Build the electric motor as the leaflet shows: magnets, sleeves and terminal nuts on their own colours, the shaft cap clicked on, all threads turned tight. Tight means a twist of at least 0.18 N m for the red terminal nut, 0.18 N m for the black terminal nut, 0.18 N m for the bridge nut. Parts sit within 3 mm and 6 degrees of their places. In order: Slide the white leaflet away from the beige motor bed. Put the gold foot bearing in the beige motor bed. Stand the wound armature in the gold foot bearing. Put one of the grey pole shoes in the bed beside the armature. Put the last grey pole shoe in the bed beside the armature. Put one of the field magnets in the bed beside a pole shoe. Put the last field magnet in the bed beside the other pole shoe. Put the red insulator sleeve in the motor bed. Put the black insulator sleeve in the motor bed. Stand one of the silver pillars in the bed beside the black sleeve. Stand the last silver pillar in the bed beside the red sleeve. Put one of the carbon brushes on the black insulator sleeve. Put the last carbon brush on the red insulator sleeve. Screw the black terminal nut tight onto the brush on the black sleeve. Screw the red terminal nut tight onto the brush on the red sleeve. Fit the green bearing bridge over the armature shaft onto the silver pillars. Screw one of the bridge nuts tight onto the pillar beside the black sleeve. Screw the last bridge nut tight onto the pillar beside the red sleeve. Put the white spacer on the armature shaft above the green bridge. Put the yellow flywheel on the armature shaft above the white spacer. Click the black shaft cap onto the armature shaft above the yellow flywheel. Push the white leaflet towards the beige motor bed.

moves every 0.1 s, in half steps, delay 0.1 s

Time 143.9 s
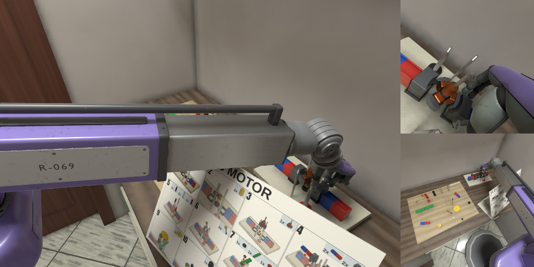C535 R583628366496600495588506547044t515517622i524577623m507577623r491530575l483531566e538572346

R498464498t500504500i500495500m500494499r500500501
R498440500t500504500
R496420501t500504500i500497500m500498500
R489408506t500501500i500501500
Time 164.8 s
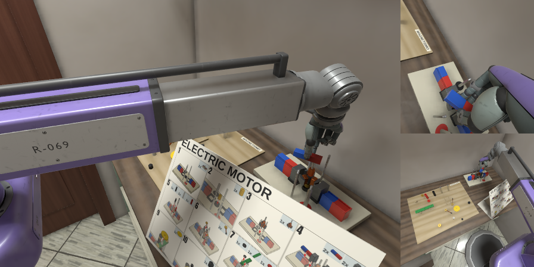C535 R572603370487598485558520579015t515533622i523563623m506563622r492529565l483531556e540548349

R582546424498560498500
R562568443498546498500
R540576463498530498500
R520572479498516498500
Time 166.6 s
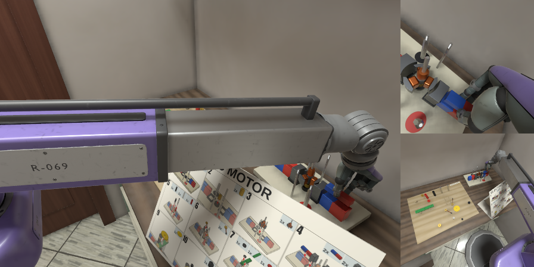C535 R589623355481598490586521547015t515533622i524563623m507563623r492528564l483531556e551565339

R501514504491504515500
R501512504
R500510502t504521492
R498506500
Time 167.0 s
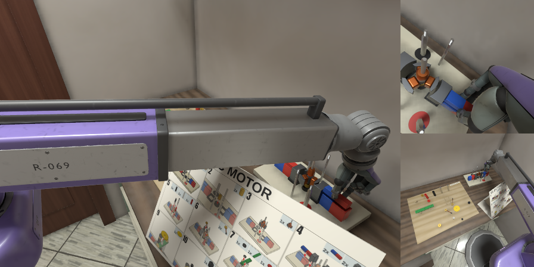C535 R589626356474596487585529543015t515533622i524563623m507563623r492528564l483531556e555566342

R498502500500500500500
R502500502
R504498503
R502498500501500496500
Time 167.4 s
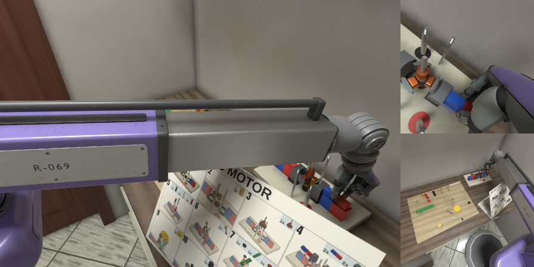C535 R589627356474596487585529543015t515533622i524563623m507563623r492528564l483531556e555568342

R496498499504500491500
R494500497507500485500
R493502497509500483500
R493502495509500487500
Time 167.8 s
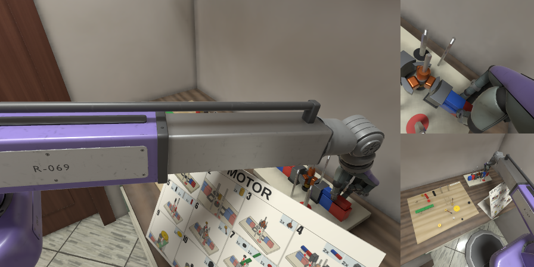C535 R589627356480597489587523544015t515532622i524562623m507563622r492528564l483531556e553568341

R495500495506500491500
R496498497503500494500
hold
hold
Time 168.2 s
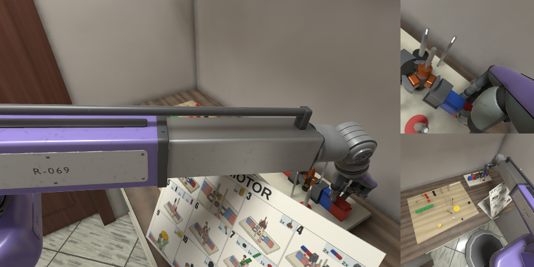C535 R589628356485599493588516545015t516533622i524563623m507563622r492528564l483531556e549570339

hold
R498498498t502511497i499494499m499494498r500500499
Rt500501500i500501500m500501500r500499500
Rt500499500r499500500
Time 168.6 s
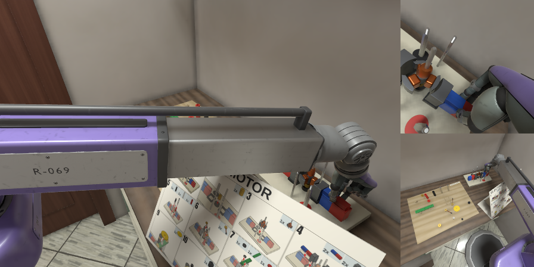C535 R589628356486599493588516545016t516532622i524563623m506563623r492528564l483531556e548570339

Ri500501500r500500499
R498498500t500499500m500501500
Rt500499500i500501500r500501500l500500501
Rt500495500i500505500m500505500r500500501
Rt500494500i500508500m500506500r500500503l500500507
Rt500496500i500505500m500504500r500499506l500499508
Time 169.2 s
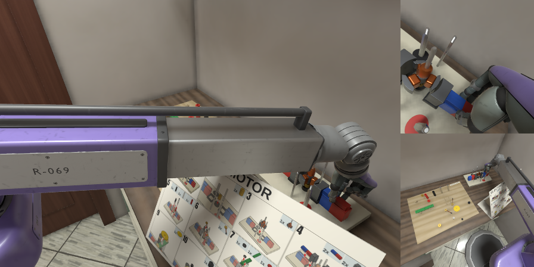C535 R588628356485599493588516545022t515529622i524566623m506566623r492529565l483531556e548570339

Ri500501500r500502508l500500506
Rr500502506l500500506
R498484500r499502505l500500505
R498460500r499502504l500501506
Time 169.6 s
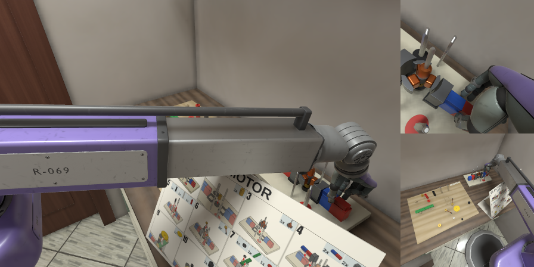C535 R588628356485599493588516545030t515525622i524570623m507570623r492530574l483531564e548570339

R493434505
R487418514l500501502
R476416530500500498500t500498500i500502500m500502500l500501501
R464422550500502498500l500501501
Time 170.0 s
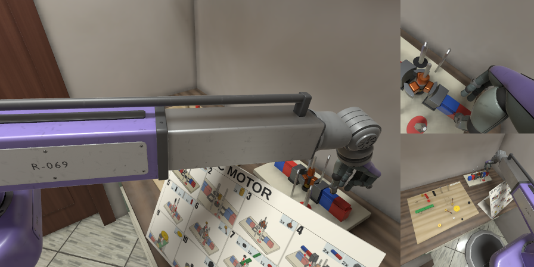C535 R588618357486599493588516545030t515525622i524570623m507570623r491532578l482532570e547562340

R450434568500504498500
R439448584502504498500
R431464595502504498500
R425476606503506496500
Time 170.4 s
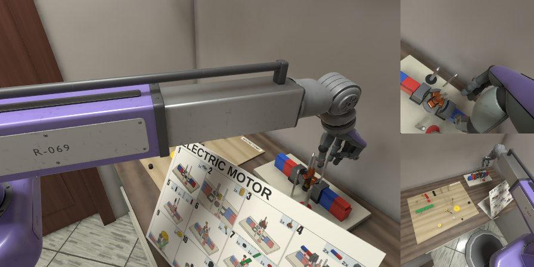C535 R579605369487599493589515543034t515523622i524572623m507572623r491532578l482532570e538551350

R422486611503506496500
R417494614503506496500
R416498618503506496500
R414498620503506496500
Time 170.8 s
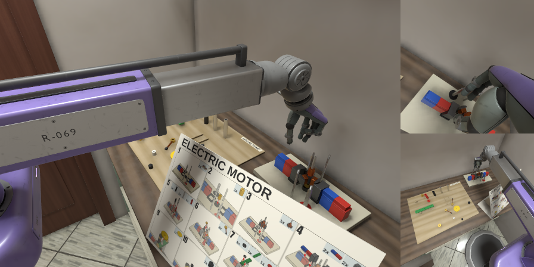C535 R565602390489599495591512540034t515523622i524572623m507572623r491532578l482532570e523549367

R416498618502506498500
R414498618502506498500
R414498620503506496500
R414498620503506496500
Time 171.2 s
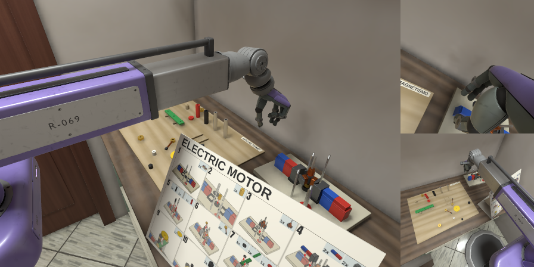C535 R549602413491600496593510536034t515523622i524572623m507572623r491532578l482532570e508549387

R416498618503506496500
R416498618501506496500
R416498618501506496500
R416498618503506496500
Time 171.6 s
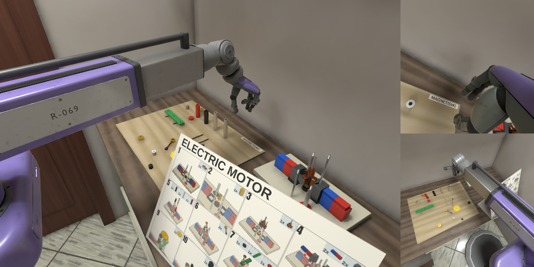C535 R533602436494600497595506532034t515523622i524572623m507572623r491532578l482532570e493550407

R416498618503504496500
R416498616503504496500
R416500616503506496500
R419504613503506496500
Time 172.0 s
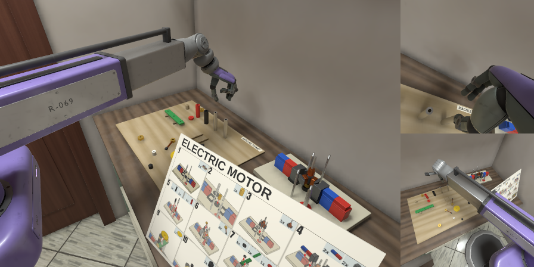C535 R517602460497600498596504529034t515523622i524572623m507572623r491532579l482532570e478550428

R422514609503506496500
R425526604
R434544591502504498500
R442562578502504498500
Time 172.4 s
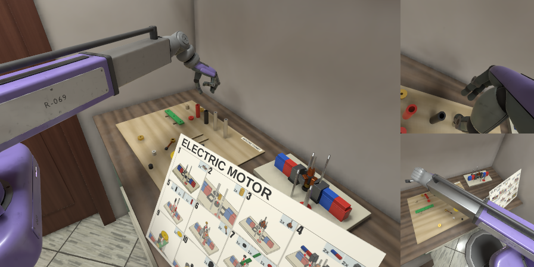C535 R502605481499600499597501525034t515523622i524572623m507572623r491532578l482532570e465553448

R459570553
R476566530
R492546511
R498524500500500500500
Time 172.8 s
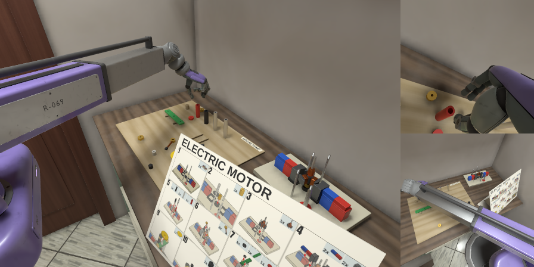C535 R493618493500600500597500523034t515523622i524572623m507572623r491532578l482532570e458565460

hold
hold
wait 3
R500496498
R501496496
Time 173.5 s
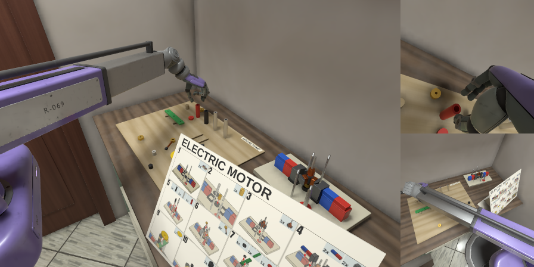C535 R493621493500600500597500523034t515523622i524572623m507572623r491532578l482532570e458568460

hold
R501496496
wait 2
R498516498
R498534500502500498500t500504500i500496500m500498500
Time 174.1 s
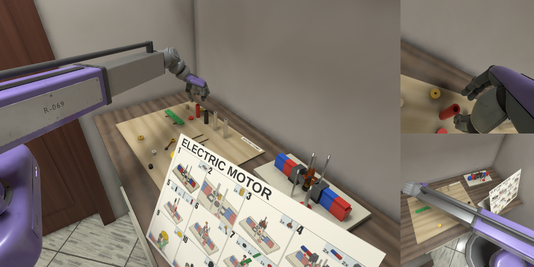C535 R493621493500600500597500523034t515523622i524572623m507572623r491532578l482532570e458567460

R498544500t500507500i500492500m500495500
R498538500i500492500m500495500
R498522498t500506499i500492499m500495500
R498510498t500505500i500493499m500495500
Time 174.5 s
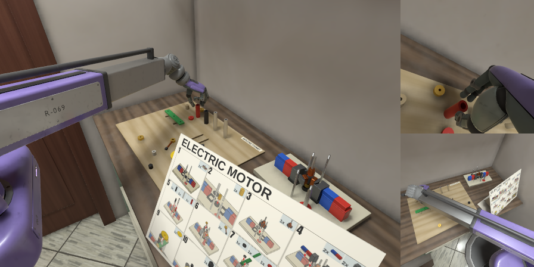C535 R493628493501600501597499523023t515529622i524565623m507568623r491532578l482532570e457574460

Rt500505500i500495499m500495500
Rt500499500i500501500m500495500
Rm500495500
Rt500505498i499497499m500499499
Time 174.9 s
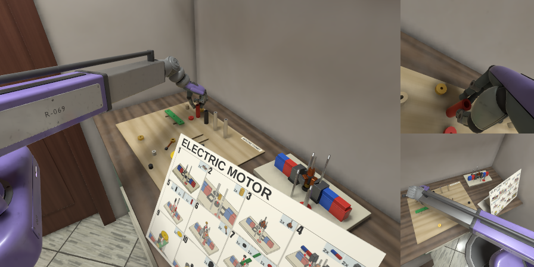C535 R493629493501600501597499523015t515531623i524560622m507563623r491532578l482532570e457575460

Rt501512497i499494499m500498499r500499496l501500498
Rl501499496
Rt501510497m499496498r500499496
Ri499494499m499495498r500499496l501499496
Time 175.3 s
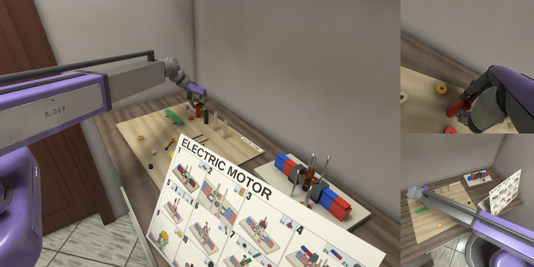C535 R493630493501600501597499523013t515533622i524560622m507563623r491531576l482532568e457575460

Rt501510497r500499496l502500496
R500484498m500495498r500499496l502500496
R500460498t501511496r500499496l501500496
R501434496r500499496l500499496
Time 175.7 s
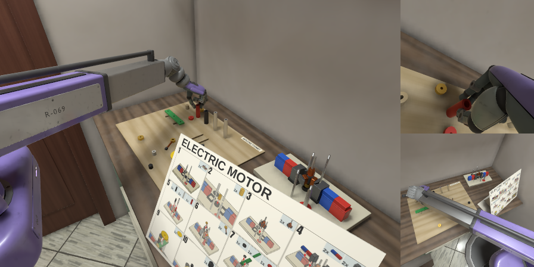C535 R493629494501600501597499523013t515533622i524559622m506562623r491530572l484531562e457575460

R499418496t502511496i499494498r500499496
R502410490500502500500r500499496l500500498
R507408485500506500500t502511496m500495498r500500496l500501498
R516410470500510500500r500500496
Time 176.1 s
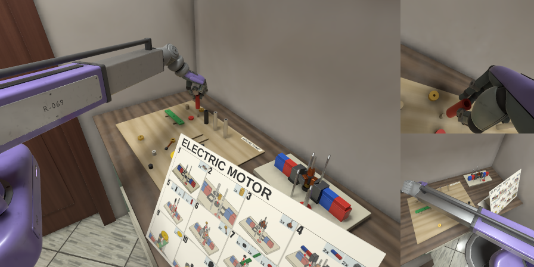C535 R493615493501600501597499522012t515533622i524559622m506562623r491529568l483530558e457563459

R525412454500516500500t502512496i498493499m500494498r500500496
R537422436500522500500t502513495i498492498
R547436417498530500500
R555452403498534500500
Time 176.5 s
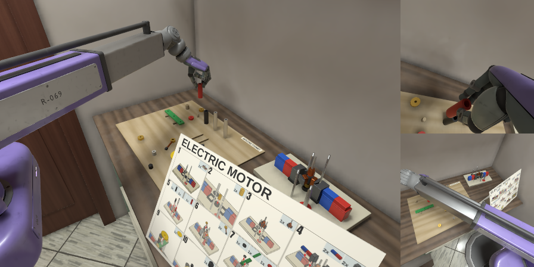C535 R498599486501600501599499513012t515534622i524560622m506562623r492529565l483531556e460549454

R562468390498538500500m500494497
R565480382500542500500
R569490377500544500500
R571496373500546500500
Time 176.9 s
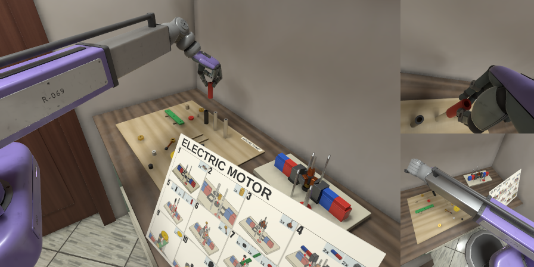C535 R509592466501600501599500489012t515533622i524559622m506562622r492529565l483531556e469543443

R571498373498546500500
R572500371498546500500
R574500372498546500500
R574500372498546500500
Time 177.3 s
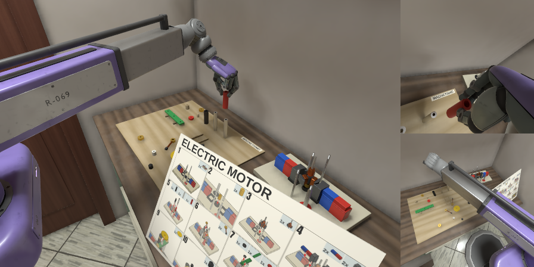C535 R522592442500600501592500460012t515533622i524559622m506562622r492529565l483531556e481543429

R574498372498546500500
R574498370498546500500
R572498371498546500500
R574500370498546500500
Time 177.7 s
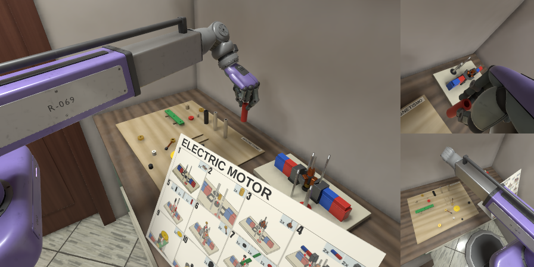C535 R536592419500600500576500435012t515533622i524559622m506561622r492529564l483531556e495543415

R572500371500544500500
R574500372500544500500
R572498371498546500500
R571502375498546500500
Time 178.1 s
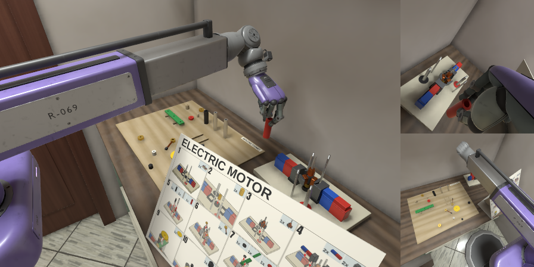C535 R550592394500600501553501415012t515533622i524559622m506562622r492529564l483531556e512543400

R568506381498544500500
R565514384498540500500
R560524391498538500500
R550534410500532498500
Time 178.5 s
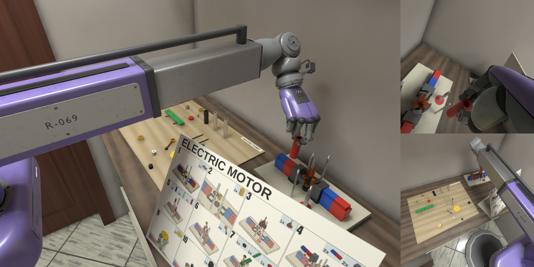C535 R563593372500600500527500404012t515533622i524559622m506562622r492529564l483531556e530544385

R534540439500522498500
R516532469
R505518487498504500500
hold
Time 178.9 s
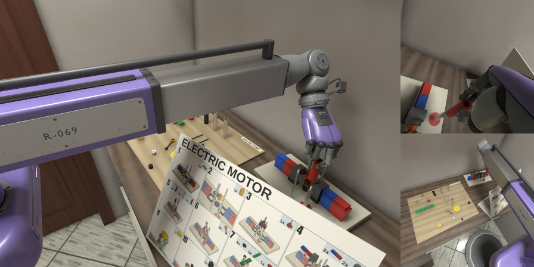C535 R571600359501600500511500401012t515533622i524559622m506562622r492529564l483531556e540550375

Rt502512496i498492498
hold
hold
hold
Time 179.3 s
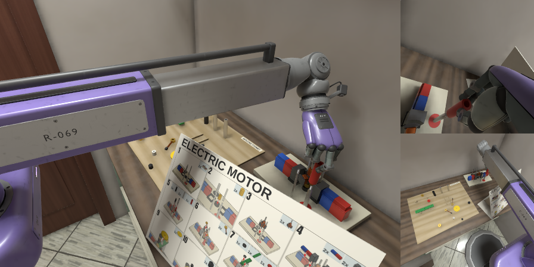C535 R571601358501600500511500401012t515533622i524559622m506561622r492529564l483531556e541551375

R498498500
R496498499
hold
hold
hold
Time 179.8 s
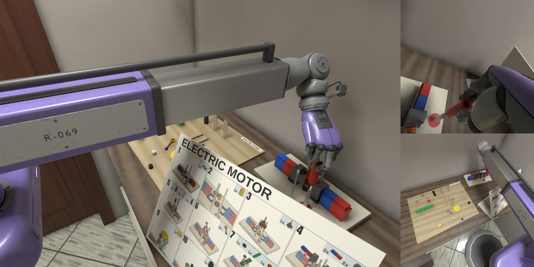C535 R571601358501600500511500401012t515533622i524559622m506561622r492529564l483531556e541551375

R500506498500500498500
R500514498501498496500
hold
hold
hold
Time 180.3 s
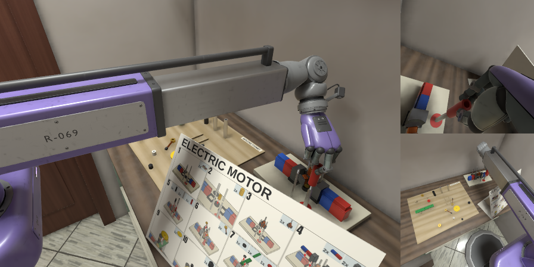C535 R571603358502600500512500401012t515533622i524559622m506561622r492529564l483531556e540552375

R498500498
R498502498m500495499
R498506498500502500500
R496508497
R498510498
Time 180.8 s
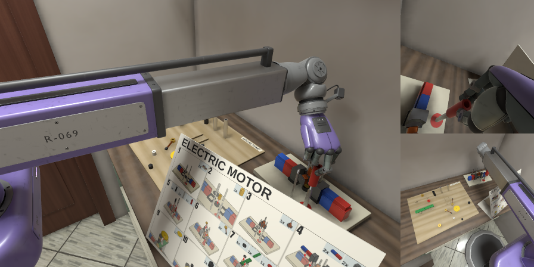C535 R571604358502600500511500401012t515533622i524559622m506561623r492529564l483531556e540553375

R498510498
R498510498
R498510498
R498510500
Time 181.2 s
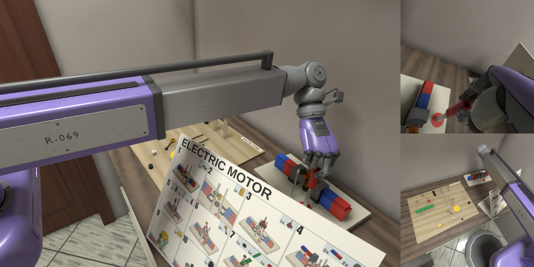C535 R571606358502600500511499401012t515533622i524559622m506561623r492529564l483531556e540555375

R498510500
R498508500
R498508498
hold
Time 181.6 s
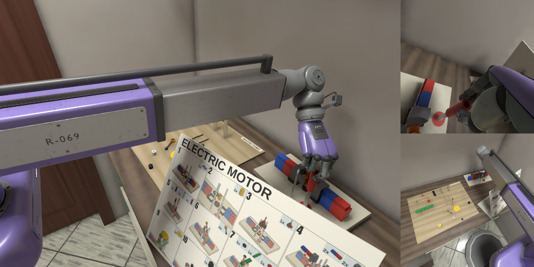C535 R571609358502600500511499401012t515533622i524559622m506561623r492529564l483531556e540557375

hold
hold
hold
R498520498
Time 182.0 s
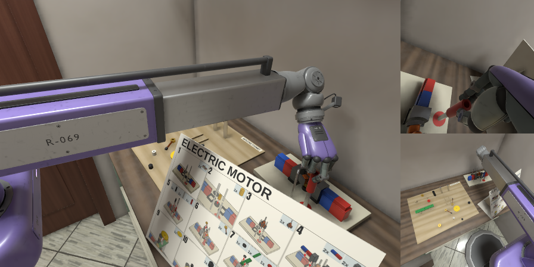C535 R571609358502600500511499401012t515533622i524559622m506561623r492529564l483531556e540558375

R500544498
R500566498
R500568500
R498560500
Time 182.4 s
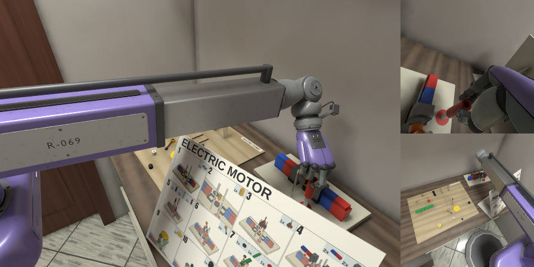C535 R571616358502600500511499401012t515533622i524559622m506561623r492529564l483531556e540564375

R498544500
R498524498
R498508498
hold
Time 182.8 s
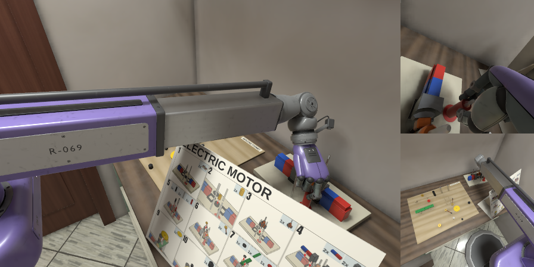C535 R571626358502600500511499401012t515533622i524559622m506561623r492529564l483531556e540572375

hold
Rt501506498i499496499m500497499r500500499
R498498498502498500500t499500500i500499500m500499500r500501500
Rt500499500i500501500m500501500r499500500
Rm500501500r500500499
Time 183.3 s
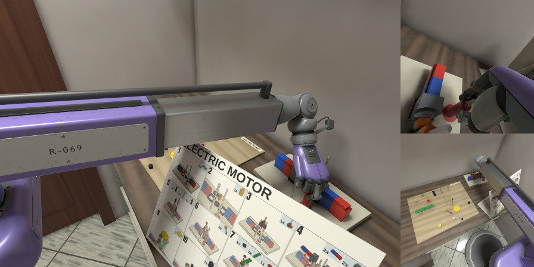C535 R571626358502600500511500401014t514531622i524559622m506562623r492529565l483531556e540572375

Ri500501501m500502500r500500499
Rt500499500i500502501r501500500l500500501
Rt500495500i500506501m500505500r500500501
Rt501492499i500512500m500508499r500500503l500500507
Rt501494500i500509500m500506500l500499508
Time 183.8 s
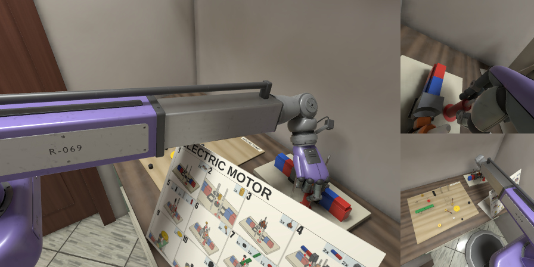C535 R571626358502600501512500401019t514529622i524562623m506565623r492529565l483531556e540572375

Rt500498500i500504500m500503500r499502508l500500506
Ri500500499l500500506
R498486500r500502506l500500505
R498462500r500501503l500500504
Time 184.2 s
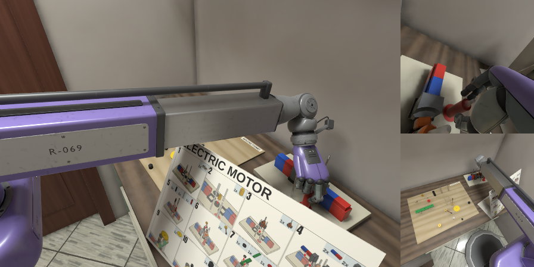C535 R571626358502600500512500401031t515524622i524571623m507571623r491530573l482531564e540572375

R498436500r500501503
R498420502l500501502
R488422518500494500500r500500501l500501502
R471430547500482500500l500501502
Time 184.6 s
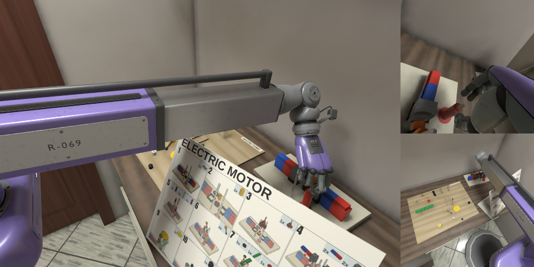C535 R571617358502600501512500401031t515524622i524570623m507571623r491531578l482531568e540564375

R454452579500470500500t500499500i500502500m500501500l500501502
R439474602500462500500
R433492615500458500500m500501500
R430498621500456500500t500499500
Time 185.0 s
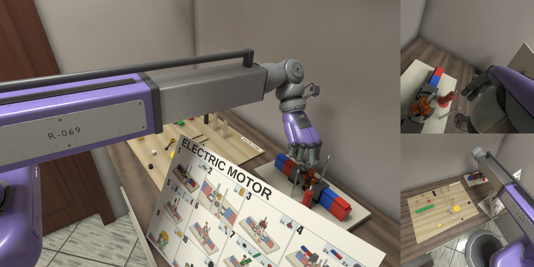C535 R563607372502600501528500404033t515524622i524572623m507571623r491531578l482532570e529555385

R430498621500456500500
R430498619500456500500
R430498619502456502500
R429498623502456502500
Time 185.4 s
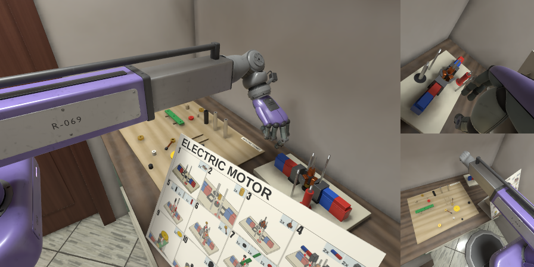C535 R550607395502600500554499416034t515523622i524572623m507572623r491531578l482532570e511555400

R430498621502456500500
R430498621502456500500
R430498619502456500500
R430498619500456502500
